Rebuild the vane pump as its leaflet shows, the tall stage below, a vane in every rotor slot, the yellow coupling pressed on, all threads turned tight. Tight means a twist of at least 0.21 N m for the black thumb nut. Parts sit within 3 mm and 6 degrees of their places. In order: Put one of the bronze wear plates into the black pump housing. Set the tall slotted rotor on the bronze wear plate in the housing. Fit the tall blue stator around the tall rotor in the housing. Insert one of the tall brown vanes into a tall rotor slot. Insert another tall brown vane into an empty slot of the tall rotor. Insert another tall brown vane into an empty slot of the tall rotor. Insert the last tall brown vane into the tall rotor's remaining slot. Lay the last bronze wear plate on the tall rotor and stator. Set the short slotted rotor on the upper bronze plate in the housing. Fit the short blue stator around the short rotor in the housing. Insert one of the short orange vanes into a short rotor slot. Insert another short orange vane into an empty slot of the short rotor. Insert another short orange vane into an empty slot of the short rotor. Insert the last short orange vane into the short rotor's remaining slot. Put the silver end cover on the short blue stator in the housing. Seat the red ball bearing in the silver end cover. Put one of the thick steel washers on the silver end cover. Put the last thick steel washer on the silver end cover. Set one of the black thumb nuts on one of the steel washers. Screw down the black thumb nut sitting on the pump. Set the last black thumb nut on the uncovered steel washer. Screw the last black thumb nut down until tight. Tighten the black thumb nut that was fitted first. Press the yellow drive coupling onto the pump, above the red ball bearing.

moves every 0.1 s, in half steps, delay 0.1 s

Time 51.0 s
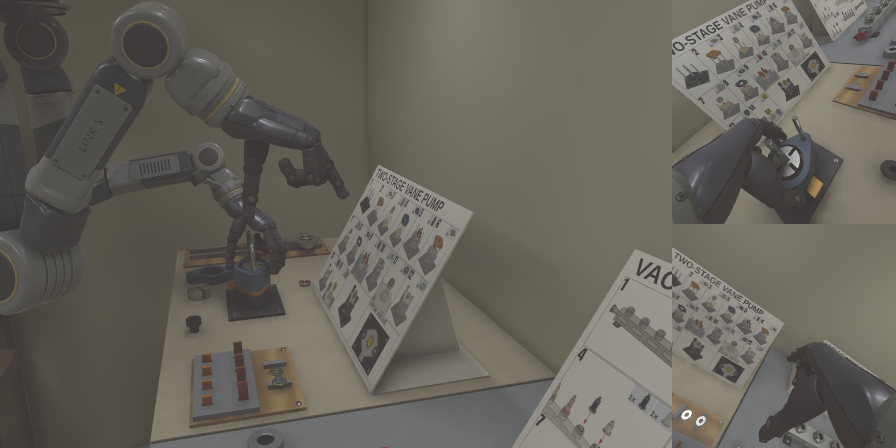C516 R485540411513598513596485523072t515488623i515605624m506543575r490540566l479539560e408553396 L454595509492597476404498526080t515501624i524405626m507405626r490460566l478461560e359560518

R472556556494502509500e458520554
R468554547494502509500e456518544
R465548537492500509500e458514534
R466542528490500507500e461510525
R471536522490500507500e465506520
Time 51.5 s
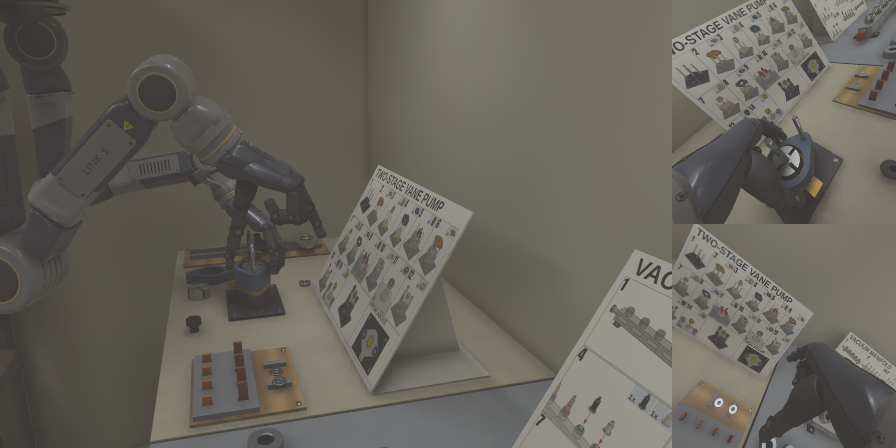C516 R477555424504600506597494523072t515488623i515605624m506543575r490540566l479539560e396559411 L454595509492597476404498526080t515501624i524405626m507405626r490460566l478461560e359560518

R474528515492500506500e470504513
R477520510492500503500e476502508
R484514505
R492506503498500501500
hold
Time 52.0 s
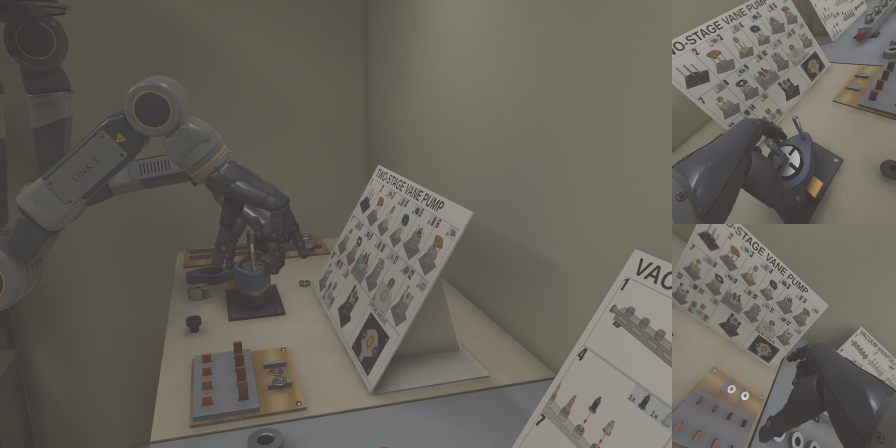C516 R471561427500600500597500522072t515488623i515605624m506543575r490540566l479539560e388560414 L454595509492597476404498526080t515501624i524405626m507405626r490460566l478461560e359560518

hold
hold
hold
R496498501
R494498499
hold
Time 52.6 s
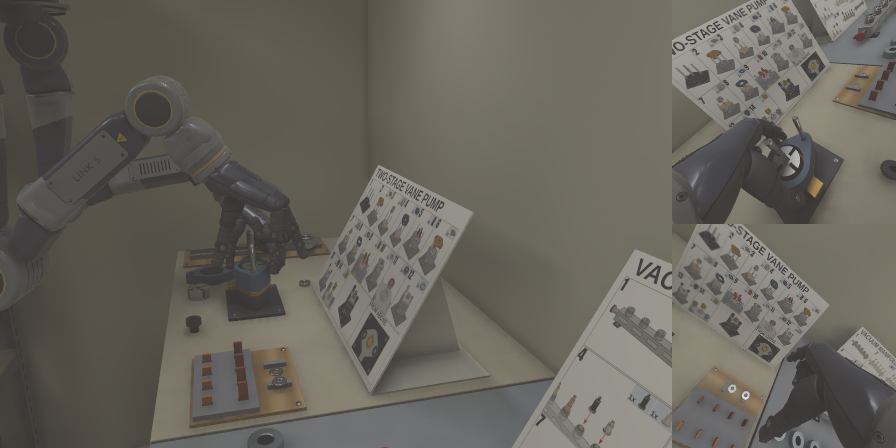C516 R471561427500600500597500522072t515488623i515605624m506543575r490540566l479539560e388560414 L454595509492597476404498526080t515501624i524405626m507405626r490460566l478461560e359560518

R497498500
hold
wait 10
R497500500499496498500t500501500i500498501 L497492500
R491506494494474489500t500505502i500494502 L497454500
R484512489490452477500t500508501i500490501 L497412500
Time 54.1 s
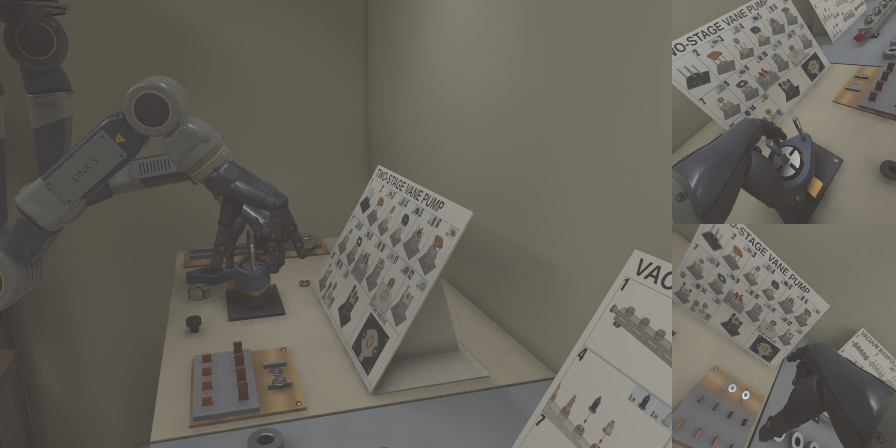C516 R471562427502600499596499527070t515489623i515605624m506543575r490540566l479539560e388560414 L454593509491597476404498526080t515501624i524405626m507405626r490460566l478461560e359560518

R480514487489442473500t500508501i500493501 L497396500
R480514487487440473500t500510500i500493500 L494400505
R483516485487442473500t500512500i500490500 L479426529504494499500
R485518487488442474500t500504501i500495501m500500499 L462456556507486500500
R482518486488440474500t501519500i501480500m500500497r500500498l500501498 L447478573508482501500
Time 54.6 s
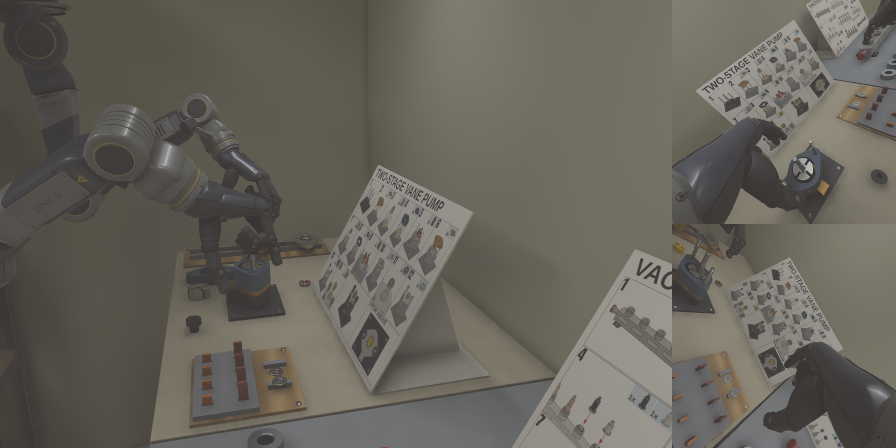C516 R467566423531595497561483577046t515505625i515588626m506543575r490540566l479539560e374560417 L450569515494597478402498520080t515501624i524405626m507405626r490460566l478461560e364560521

R482518483487440473500t500506500i500495500m500500499r500500499l500500499 L442490582510480500500
R482522483487440473500t500507499i500494499m500500501r500500501 L440496586512478499500
R485528484487440473500t499507499i499493499r500500501l500500501 L442496585513478500500
R487538483488442474500t500509500i500488500 L442494585513480500500
R487552483488444474500t500510500i500488500 L442494585513480500500
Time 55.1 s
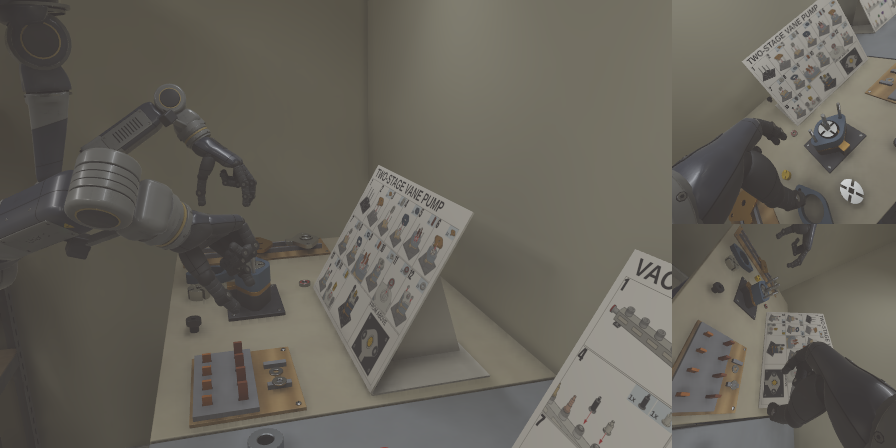C516 R464572419552585508510484598027t515517624i515575626m506543574r490540566l479539559e375560418 L436567537498599487400498502080t515501624i524405626m507405626r490460566l478461560e357560516

R487576487490454480500t500510500i500488500 L442496585513478500500
R491596492493468488500t500511500i500493500 L442496585512478499500
R495604496497484492500t500505499i501493498 L442494585512478499500
R497596500t501515495i503482494m500500497r500500498l500500498 L445494580513480500500
R497558500t500502500i500499500m500501500r499500500l501500500 L466496548508488501500
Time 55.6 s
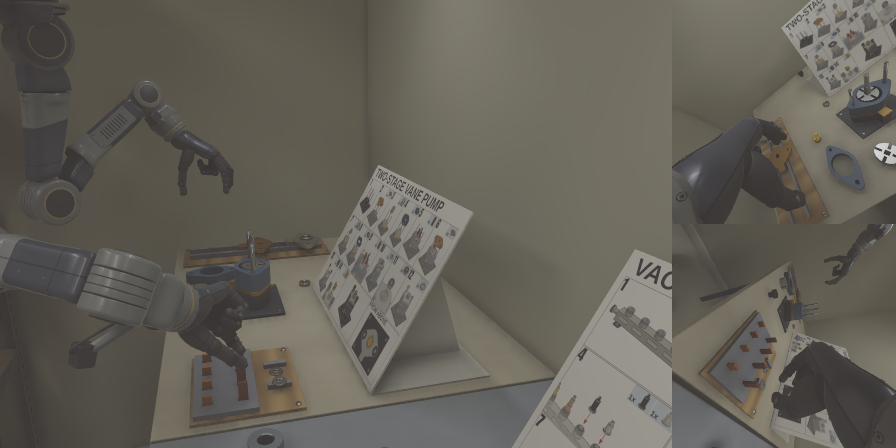C516 R462596417559578521478491597006t515531624i516560625m506543574r490540566l478539560e377560418 L420565561501600498402500481080t515501624i524405626m507405626r490460566l478461560e355560512

R497518500t500505499i500497499m500500499r500500499l501500500 L488498514
Rt501513496i502490496m500500498r500501498l500500498
Rt500497501i499505501m500500501r500500501l500500501 L499500498500500500500
Ri498509503
Rm500500502
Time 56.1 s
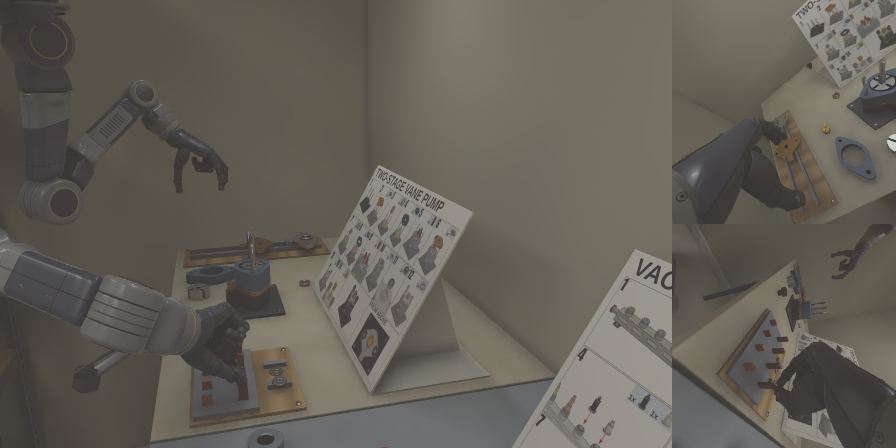C516 R462601417559578520478491597000t516536623i516557624m506544574r490540566l479539559e376560418 L417565565500600500403500477080t515501624i524405626m507405626r490460566l478461560e356560512

hold
hold
R499500498
hold
L499498498
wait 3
R498510501
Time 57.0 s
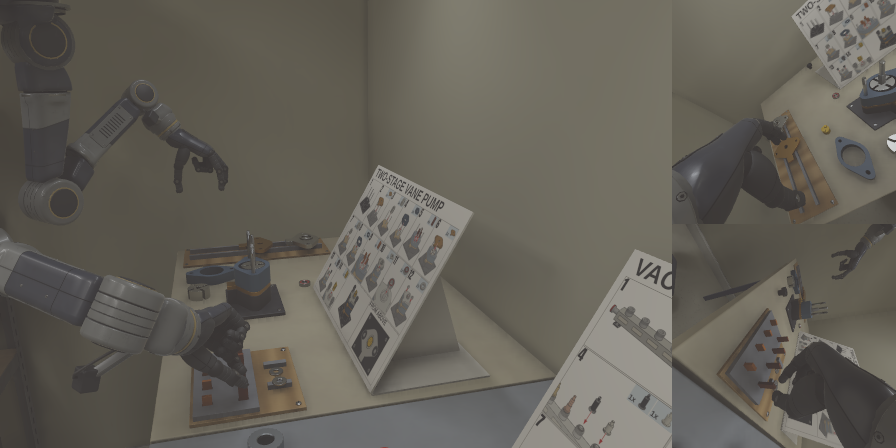C516 R462601417559578520478491597005t515532624i516560625m506544574r490540566l479539560e376560418 L417565565500600500403500477080t515501624i524405626m507405626r490460566l478461560e356560512

R498520501500498500500
R498518501
R500512500
hold
R497500500
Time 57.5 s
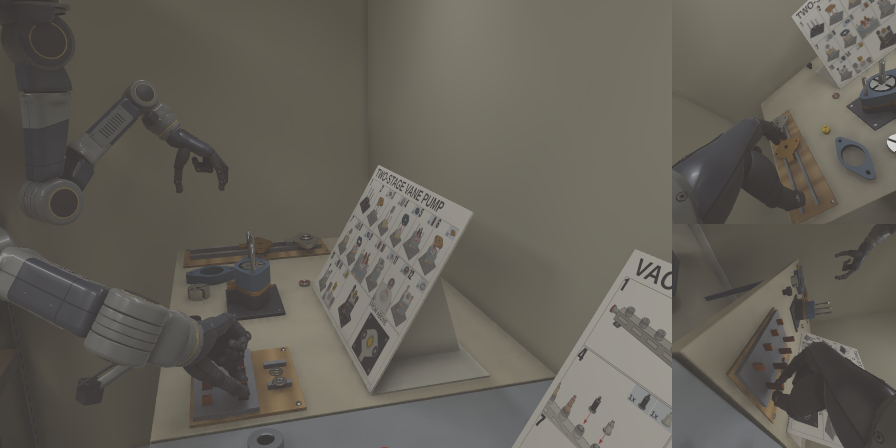C516 R463605418558578521477491597005t515532624i516560625m506544574r490540566l479539560e377560418 L417565565500600500403500477080t515501624i524405626m507405626r490460566l478461560e356560512

Rt499504500i500497500
Ri501496500
Rt500504500i501495500
Rt500504500i500495500
Rt500504500i500496500
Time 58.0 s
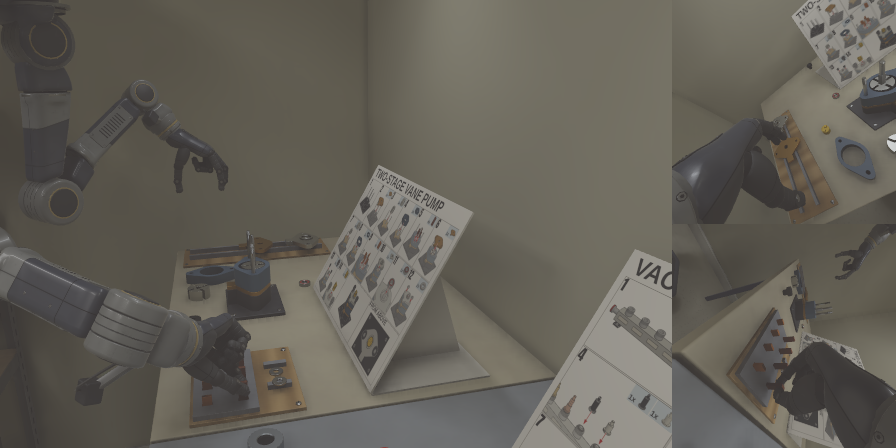C516 R463605417558578521477492597000t515536624i516556625m506544574r490540566l479539560e377560418 L417565565500600500403500477080t515501624i524405626m507405626r490460566l478461560e356560512

Rt500504500i500495500
Rt501502499i501496499r500500499l500500499
Rt501506498i501492497m500500498r500500498l500500498
Rt502511496i502489495m500500497r500500497l501500497
Rm500500497r500500497
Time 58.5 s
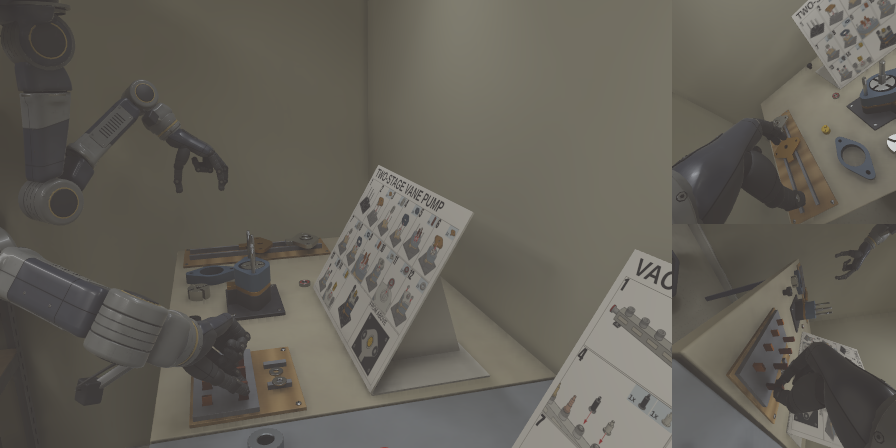C516 R462605418558578521477491597000t515537624i516553626m506544573r490540565l478539559e377560418 L417565565500600500403500477080t515501624i524405626m507405626r490460566l478461560e356560512

Rt501513496i502489496m500500497r500500497l501501497
Rt501512496m500500497r500500497
Rm500500497r500500497l500500498
Rm500500497r500500497l500500498
hold
R497496500m500500497r500501497l500501498
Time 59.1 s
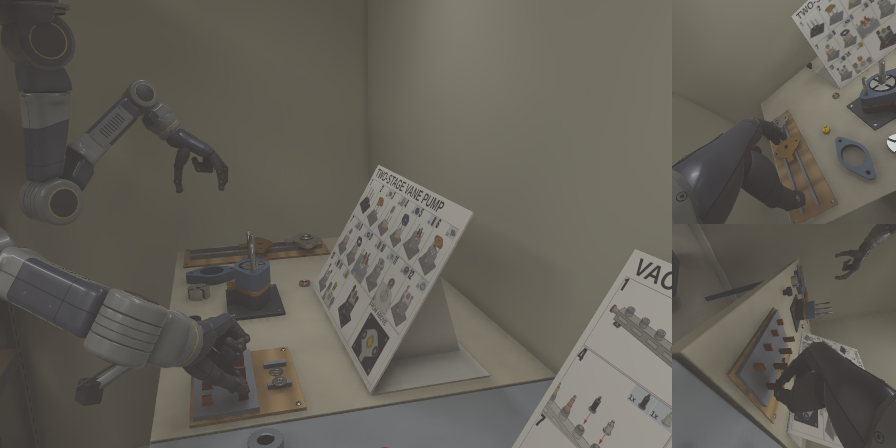C516 R462605417558578521477491597000t515539624i517553626m506544567r490540560l479540554e377560418 L417565565500600500403500477080t515501624i524405626m507405626r490460566l478461560e356560512

R497480500
R498462507500498500500m500500497l500501498
R494460538503492498500
R486466571508482497500m500501498r500501499l500501499
R484468588510478497500
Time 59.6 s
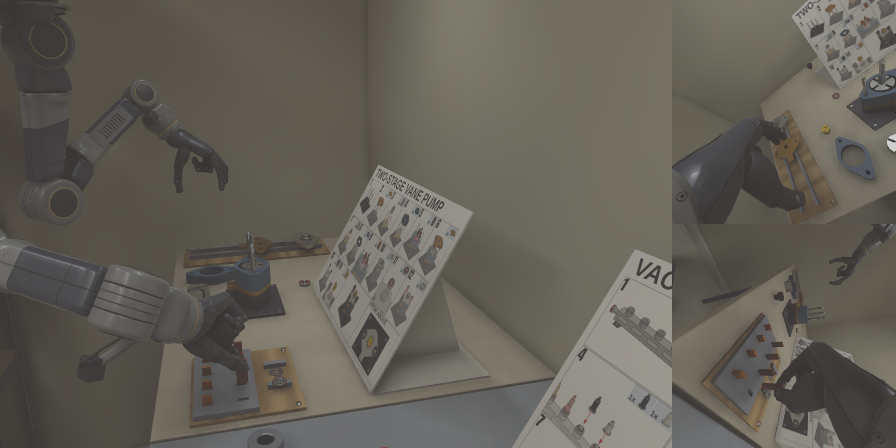C516 R462598423558578525472490596000t515539624i517553626m506544564r490541557l478541551e375560418 L417565565500600500403500477080t515501624i524405626m507405626r490460566l478461560e356560512

R485466592512478496500
R483468593512480496500t502511496r500502499
R482468592512482496500
R482468592512486496500
R483468593511490494500
